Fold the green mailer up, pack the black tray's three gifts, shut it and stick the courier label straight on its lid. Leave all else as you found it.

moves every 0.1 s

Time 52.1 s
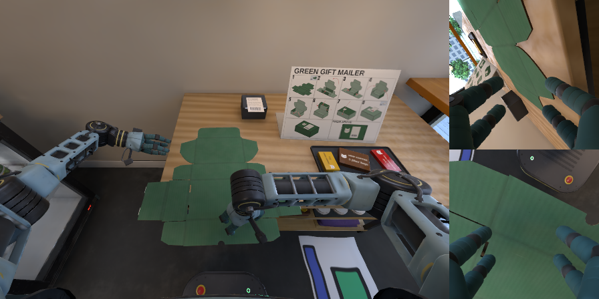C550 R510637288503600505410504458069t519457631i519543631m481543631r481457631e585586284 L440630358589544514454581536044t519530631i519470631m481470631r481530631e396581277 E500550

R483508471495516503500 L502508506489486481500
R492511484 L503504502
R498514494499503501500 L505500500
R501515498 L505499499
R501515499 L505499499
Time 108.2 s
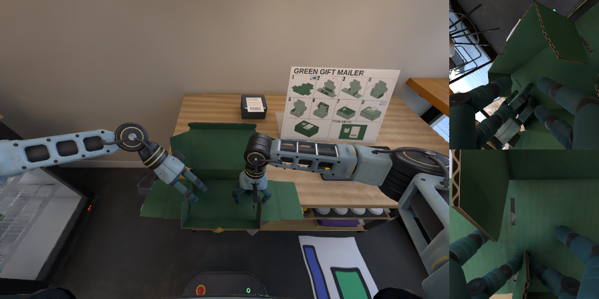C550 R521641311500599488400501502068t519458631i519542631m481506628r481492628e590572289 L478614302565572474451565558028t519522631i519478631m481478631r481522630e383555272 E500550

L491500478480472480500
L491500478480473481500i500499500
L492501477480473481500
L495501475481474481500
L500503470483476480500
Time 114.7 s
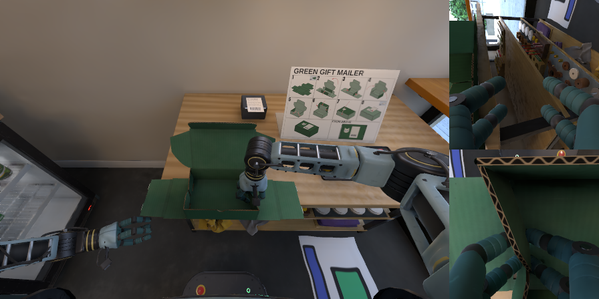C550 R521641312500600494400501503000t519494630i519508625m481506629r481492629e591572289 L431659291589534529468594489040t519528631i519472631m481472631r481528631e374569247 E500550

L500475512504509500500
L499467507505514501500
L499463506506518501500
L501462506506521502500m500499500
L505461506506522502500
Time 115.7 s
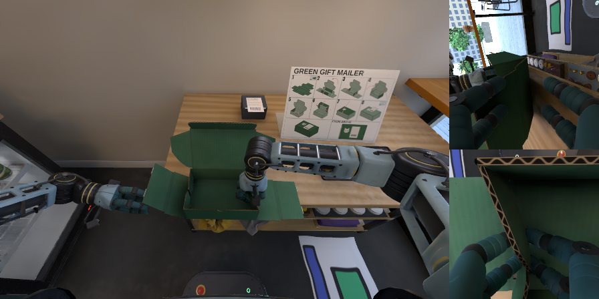C550 R521641312500600494400501503000t519494630i519508625m481506629r481492629e591572289 L439629302592539494462591514040t519528631i519472631m481473631r481528631e372560247 E500550

L543469531495498503500e504495520
L550475522493493504500
L555481512492491505500
L554492504494493508500
L549501501496496512500m500498500
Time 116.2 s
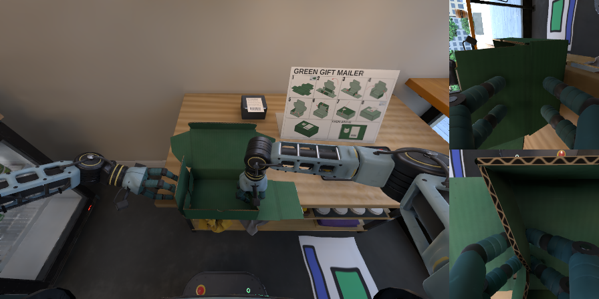C550 R521641312500600494400501503000t519494630i519508625m481506629r481492629e591572289 L460621309589546497454589502040t519528631i519472631m481472631r481528631e374559255 E500550

L537507499497498517500m500498500
L526509498497499520500
L517507498496500522500
L512506498495501523500
Re500503499 L509505498494502524500e517477531
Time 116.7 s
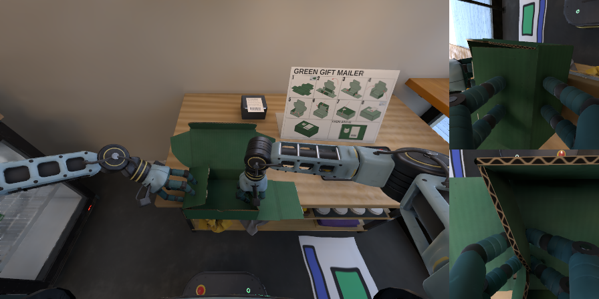C550 R521641312500600494400501503000t519494630i519508625m481506629r481492629e591572289 L469624308571570494430571498040t519528631i519472631m481471631r481528631e378555264 E500550

L507505498493502524500m500500501
L507505498491503524500
L506505497490503523500m500501501
L506505497489504522500
L505506497487505521500m500502500
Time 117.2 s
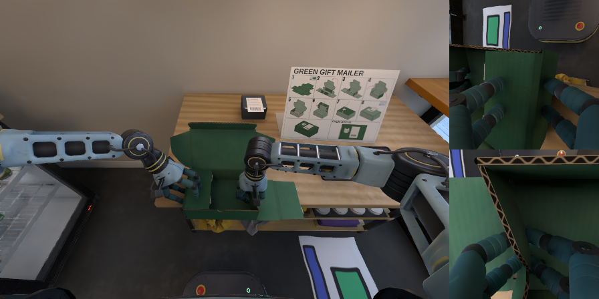C550 R520641312500600494400501503000t519494630i519508625m481506629r481492629e591572289 L471626307545587481411544494040t519529631i519472631m481470631r481528631e388546278 E500550

L505506497486505520500
L505507496485505520500t500499500
L505508497484506519500m500503500
L504509497483508517500r500499500
L504509497483508516500
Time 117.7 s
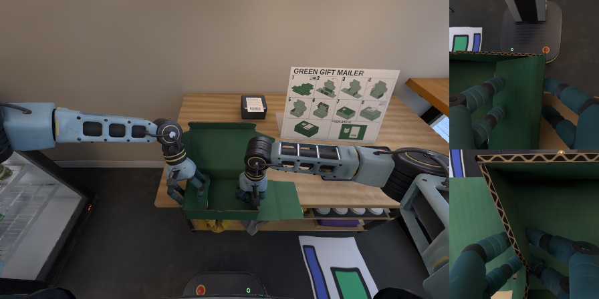C550 R520641311500600493400500502000t519494630i519508625m481506628r481492629e590572289 L472629306518590459402517495040t518528631i519472631m481471631r481529631e404543291 E500550

L503510496482508516500
L503511496482507514500
L502511495480506511500m500502500
L501511495478504506500
L499511494478502503500r500498500
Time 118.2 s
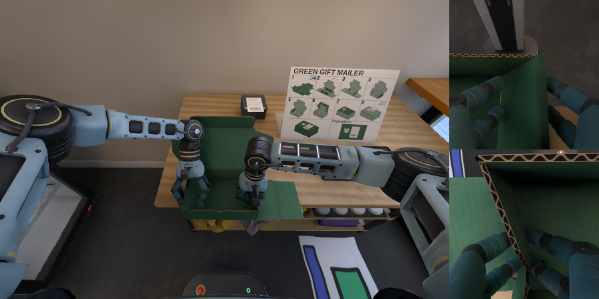C550 R520641311500600493400500502000t519494630i519508625m481506628r481492629e590572289 L472632305499578438400501502040t519528631i519472631m481472631r481529631e420551299 E500550

L499509495483501501500m500503500
Lt500498499
hold
hold
Lt500499500m500502501
hold
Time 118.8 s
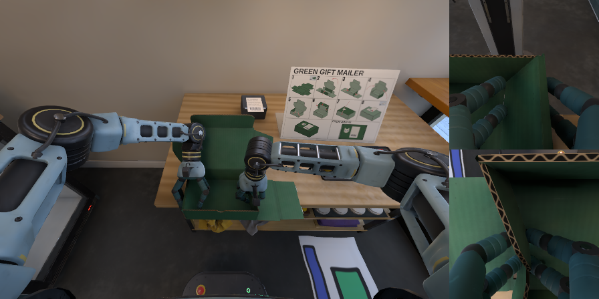C550 R520641311500600493400500502000t519494630i519508625m481506628r481492629e590572289 L472634303498568427400500502039t518528631i519472631m481473631r481528631e424556300 E500550

Lt500501500i500505500m500501500
L498501499m500500499r500499500
L497501498i500505500r500499500
L496501499i500505500r500501500
L496500499i500505500m500501500r500501500
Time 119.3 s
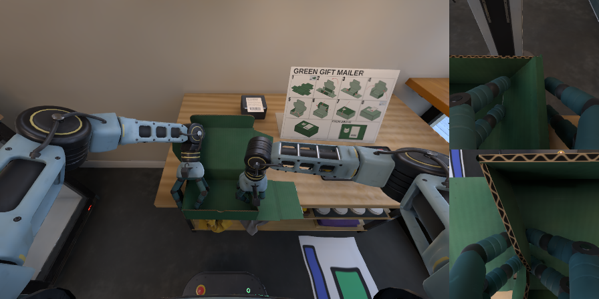C550 R520641311500600493400500502000t519494630i519508625m481506628r481492629e590572289 L471634303498568427400500502034t519528631i519478631m481470631r481528631e424556300 E500550

L496500499i500505500m500501500
L496500499i500505500m500501500
L496501499i500505500m500501500
L496501499i500505500m500501500
L496501499i500501500r500499500
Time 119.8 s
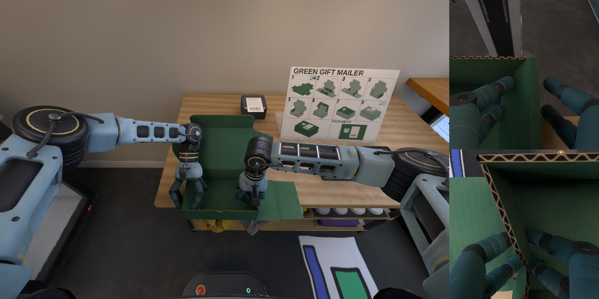C550 R520641311500600493400500502000t519494630i519508625m481507628r481492629e590572289 L469634303498568427400500502029t519528631i519483632m481469631r481528631e422556299 E500550

L496501499t500492499i500513495m500515497r500486497
L496500499t500483495i500525487m500527491r500473491
L496500499t500479493i500533481m500534487r500468486
Li500527484m500524489r500477489
Lt500487496i500527485m500517493r500476488
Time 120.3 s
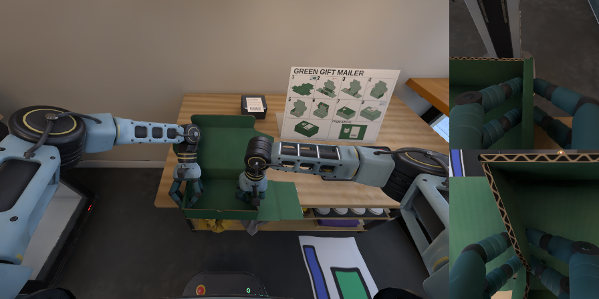C550 R520641311500600493400500503000t519494630i519508625m481507628r481492629e590572288 L468634302498568427400499502003t519513627i519494628m481493625r481513627e422556299 E500550

R501508499 Li500527484m500514494
Lr500476488
Li500527483
Rt499499500m500496498r500505498 L500500499t500489496i500525485m500512494r500479490
R501506499i500496498m500498499r500503499 L500503499t500493497i500521488m500508496r500483492
R500505500t498500500m500497499 L500505499t500495498i500518490m500505498r500486494
R500503500t499503500i500497499 L499508499t500496499i500516492m500502499r500489495
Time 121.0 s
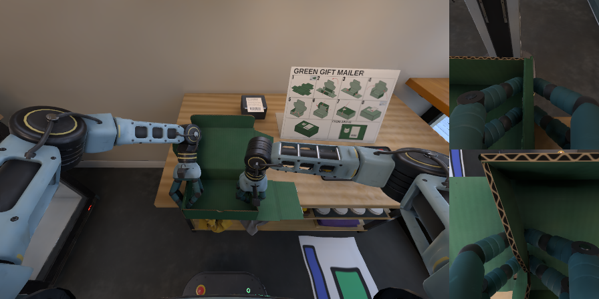C550 R520641311500600493400500503000t518491631i519507624m481508628r481493628e590572288 L468635302498568427400499502004t519514628i519494629m481493626r481513628e422556299 E500550

R500501500t499505499 L499511499t500497499i500514493m500501500r500490496
R500500500t501505499 L499513499t500498500i500513494m500500501r500491497
R499498500 L498515499i500512495m500499501r500492498
Li500511496r500492498
L497513498t500498499m500499500r500492497
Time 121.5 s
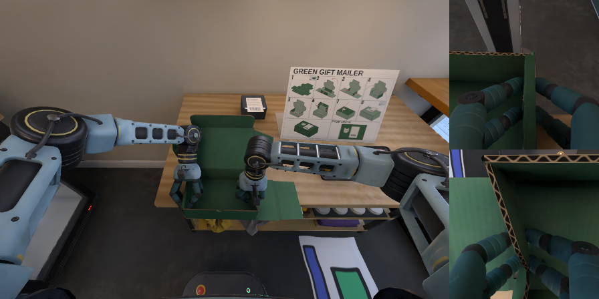C550 R520641312500600493400500503000t518492632i519508625m481508629r481491629e590572289 L468636304498571429400499502005t519515629i519494629m481491627r481514629e421556300 E500550

R499498501t501502498 L496512498i500510495r500492497
Li500510495m500499500r500493497
Rt501502498 Lt500498500
Rt501504498 Li500510496m500499501
Rt501506497
Rt500507497m500497499
